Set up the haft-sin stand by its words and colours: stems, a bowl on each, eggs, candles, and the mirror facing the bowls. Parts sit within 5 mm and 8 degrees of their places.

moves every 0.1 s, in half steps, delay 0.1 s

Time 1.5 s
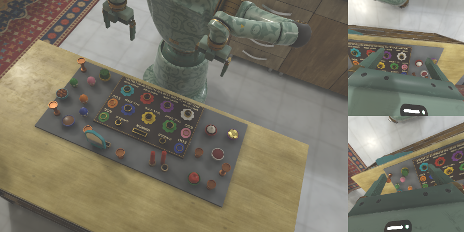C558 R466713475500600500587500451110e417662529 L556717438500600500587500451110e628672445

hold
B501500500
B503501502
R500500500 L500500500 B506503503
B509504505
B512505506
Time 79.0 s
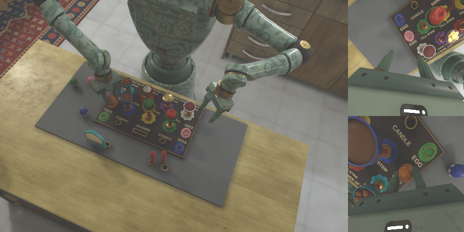C558 R459762422516596478421500439034e401677475 L555735395473596488461500592062e634686436

hold
hold
L501498503
R502496501 L501496503
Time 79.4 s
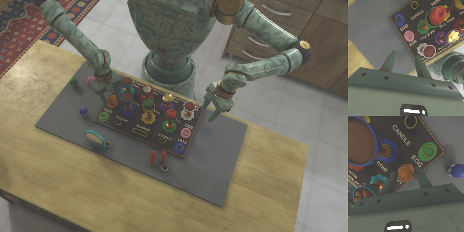C558 R459762422516596478421500439050e401677475 L555735395473596488461500592050e634686436

R500484500 L499478502
R500468500 L494462503
R496448500 L468464515
R488438501500504500500 L439476527
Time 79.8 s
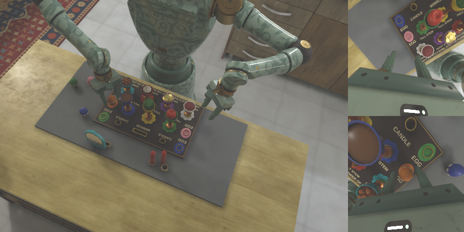C558 R459758422516596478421500439050e400674477 L554730396473596488461500592050e632685434

R467440503500512500500 L415490537501500503500
R448452504502518501500 L402500541
R434464506504524502500 L395504545499500502500
R429476506504528502500e478476538 L393506546498500504500
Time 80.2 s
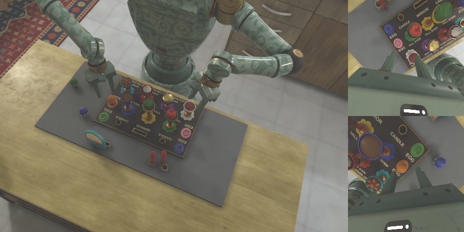C558 R451746422514596477415500447050e395668484 L536728403473595488461500592050e619690422

R432482505504528502500e482480534 L395506547
R436482505504528502500e484488530 L395504547500500504500
R440486507505530503500e486492527 L395504545500500504500
R443486506505528503500e486494527 L396504543500500504500
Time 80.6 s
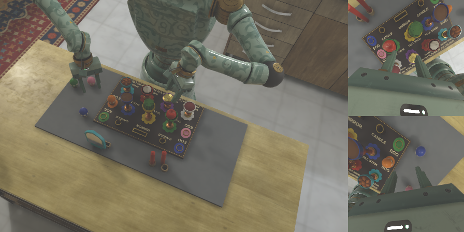C558 R439743423509597477407500463050e392665490 L516729412471595487461500592050e603693413

R443484506504528502500 L395504545498500504500
R444486507504528502500 L395504545498500504500
R445486505504528502500 L395504547500500504500
R447486506504528502500 L395504545499500506500
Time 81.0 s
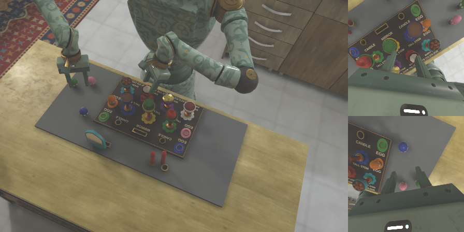C558 R425740425503598479401500485050e389664497 L492731422469594486461501592050e573694406

R444486507504530502500 L395504545
R443486506504530502500 L394504544498500504500
R443486506504528502500 L396504543500500504500
R441484505504528500500 L395504545500500504500
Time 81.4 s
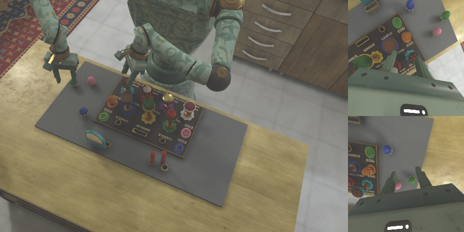C558 R413737426499598482400500507050e387663501 L469732432467593485461501592050e549693409

R437484508504528500500 L396508543500500504500
R435484509503528499500 L396514543
R431484507502526501500 L404528540498500504500
R431486507504524502500 L414540536498500504500
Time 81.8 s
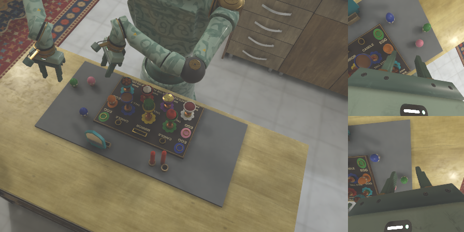C558 R400734428496599485404500527050e386663505 L448735441466593485461500592050e529695419

R447496506504518502500 L429560528500500504500
R466508505502510501500e499502502 L446572521500500504500
R485510503500506500500 L467578512
R497502501500502500500 L484570505
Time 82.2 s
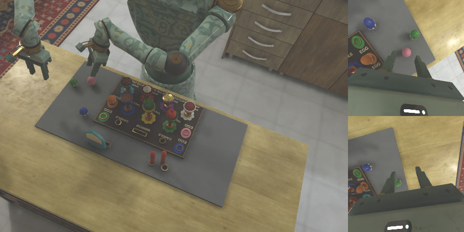C558 R390734429494599487407500538050e385663506 L434748447464592484461501592050e520703429

R502498501 L496548500
L501522498
hold
hold
